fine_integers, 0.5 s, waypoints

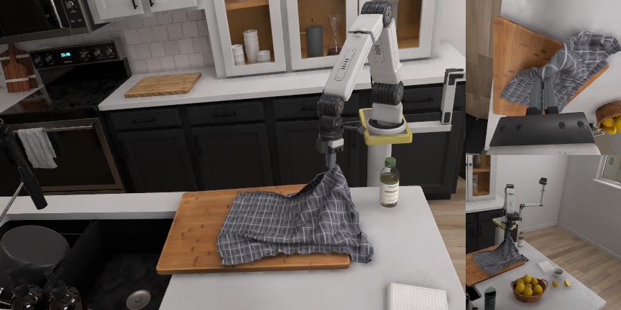R 472 -214 180, 3 -4 -100, 83 55 0, 3. Camera 1486 -233 819, -84 -23 -49, -17 97 -16
47154,-21418,17952,14635,27224,-339,276

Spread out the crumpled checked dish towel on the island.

39482,-18998,10221,12712,27036,-1051,539
